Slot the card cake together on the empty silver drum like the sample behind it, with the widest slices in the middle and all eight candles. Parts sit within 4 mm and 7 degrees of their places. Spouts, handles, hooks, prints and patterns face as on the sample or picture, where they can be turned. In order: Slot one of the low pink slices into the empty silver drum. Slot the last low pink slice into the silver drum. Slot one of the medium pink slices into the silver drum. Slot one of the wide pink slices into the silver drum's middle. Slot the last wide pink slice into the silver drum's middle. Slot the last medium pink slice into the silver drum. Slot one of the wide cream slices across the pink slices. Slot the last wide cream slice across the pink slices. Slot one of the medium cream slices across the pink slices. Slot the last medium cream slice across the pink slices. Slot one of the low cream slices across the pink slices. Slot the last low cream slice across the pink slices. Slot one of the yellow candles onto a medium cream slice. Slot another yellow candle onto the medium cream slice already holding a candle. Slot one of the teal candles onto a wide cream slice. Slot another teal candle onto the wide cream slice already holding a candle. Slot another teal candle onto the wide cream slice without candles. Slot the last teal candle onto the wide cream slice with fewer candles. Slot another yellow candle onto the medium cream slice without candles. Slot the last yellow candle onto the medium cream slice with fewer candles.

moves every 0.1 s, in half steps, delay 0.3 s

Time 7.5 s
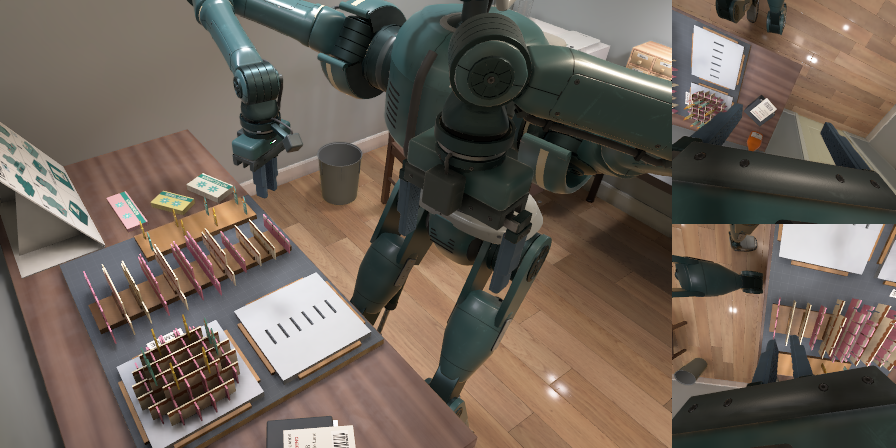C539 R468655459500600500444500417018e439578525 L530601357500600499569500427110e602567352

R505552508500532500500e492542497 L513500487
R503550507500528500500e493534496 L509500489
R501544503500516500500 L506500494
R502536501 L505500496
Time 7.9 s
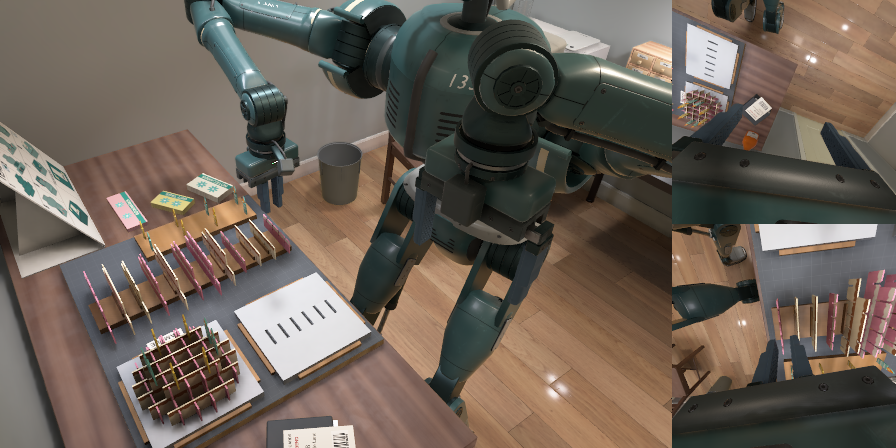C539 R469666461500600500423500436018e437586525 L534601354500600499569500427110e606569352

R500520500 L502500497
R500506500
hold
hold
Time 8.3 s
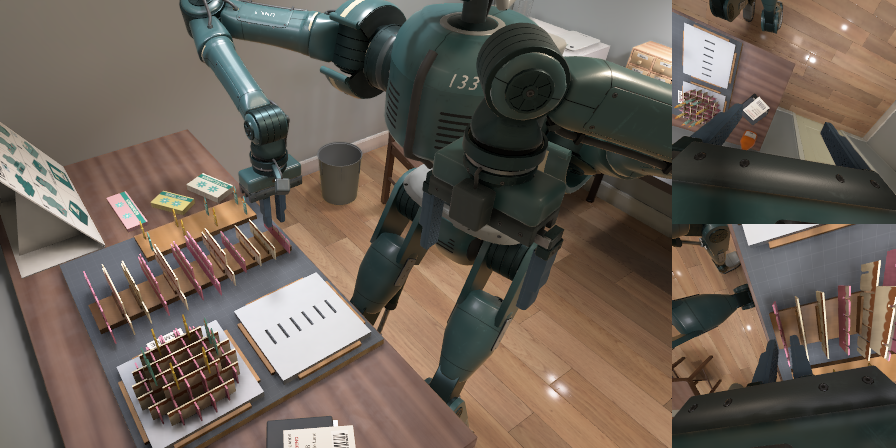C539 R470675462500600500417500444018e436592523 L535601352500600499569499427110e607570352

R501510503
R502520504
R502526504498502499500e501526503
R502526501e501530503
R500520500
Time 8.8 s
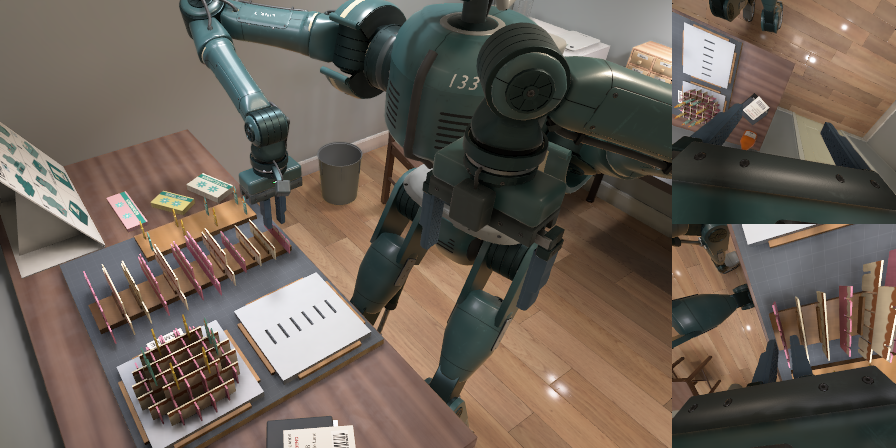C539 R470676462500600500418500443018e436593523 L535600352500600499569499427110e607570352

R498512499
hold
hold
hold
